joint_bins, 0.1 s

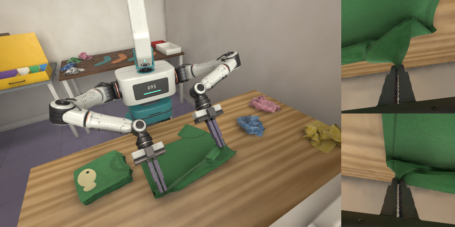R joints 109 36 -117 112 -143 61 -84, 628 -139 859, 84 4 -54, -5 100 0, 5. L joints 119 39 -111 117 -121 70 -93, 579 153 913, 76 1 -66, -2 100 0, 4. Torso joints 194. Base. Camera 964 -215 1450, -76 29 -59, 40 91 -6

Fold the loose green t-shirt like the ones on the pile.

127 126 128 122 130 125 125 13 128 125 127 118 132 124 121 12 129 128 128 128
